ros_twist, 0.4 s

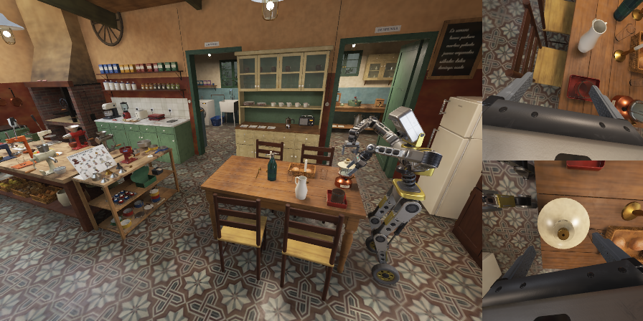R 408 -158 341, 0 0 -100, 95 30 0, 110. L 456 319 398, 53 0 -85, -1 -100 0, 110. Base. Camera 681 1789 1084, 35 -84 -41, -93 -37 -3

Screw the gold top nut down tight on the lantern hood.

right_twist: {linear: {x: -0.029, y: -0.005, z: 0.111}, angular: {x: 0.00, y: -0.01, z: 0.43}}
right_gripper: {position: 0.110}
left_twist: {linear: {x: 0.000, y: 0.000, z: 0.000}, angular: {x: 0.00, y: 0.00, z: 0.00}}
left_gripper: {position: 0.110}
cmd_vel: {linear: {x: 0.000, y: 0.000}, angular: {z: 0.000}}
